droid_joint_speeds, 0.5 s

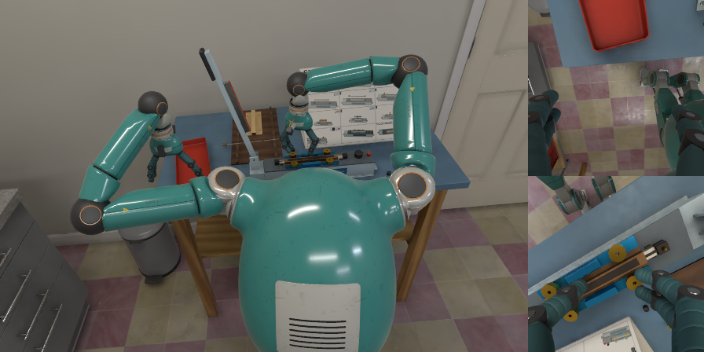R joints 152 42 -90 105 124 -79 20, 378 46 119, 0 2 -100, 33 94 1, 55, tips 0 -42 146, 12 29 147, -12 30 147. L joints 127 147 -55 137 -45 115 -60, 183 404 173, 0 0 -100, 0 -100 0, 126, tips 0 75 145, 12 -74 147, -12 -74 147. Torso joints 354. Base. Camera -554 28 826, 74 11 -66, 8 -99 -8

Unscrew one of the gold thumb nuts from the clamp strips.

[0.00, -0.04, 0.00, 0.03, -0.01, 0.03, 1.49, 0.84, 0.000, 0.038, 0.000, 0.000, -0.016, 0.000, 0.000, -0.018, 0.000, 0.00, 0.00, -0.01, 0.00, 0.00, 0.00, 0.00, 0.00, 0.000, 0.000, 0.000, 0.000, 0.000, 0.000, 0.000, 0.000, 0.000, 0.002, 0.000, 0.000, 0.000]
